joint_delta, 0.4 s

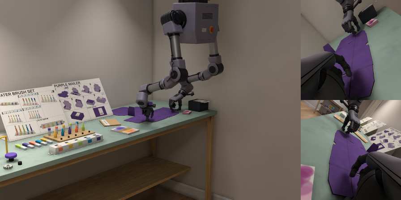R joints -13 6 85 57 -68 -94, 284 -165 13, 5 18 -98, 26 95 19, 26, tips 15 18 108, 23 74 110, 5 43 74, -11 39 66, -27 38 60. L joints -21 6 91 58 -58 -89, 254 169 13, 8 -17 -98, -42 89 -19, 26, tips 15 -19 108, 23 -75 110, 5 -44 75, -11 -40 66, -27 -38 60. Torso joints 751. Base. Camera -1495 2268 693, 63 -76 -19, -77 -64 0

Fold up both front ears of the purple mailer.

R503500492501502496499t500501500i500500500m500500500r500501500l500500500 L503499492502502495499t500500500i500500500m500500500r500501500l500500500 B500500500
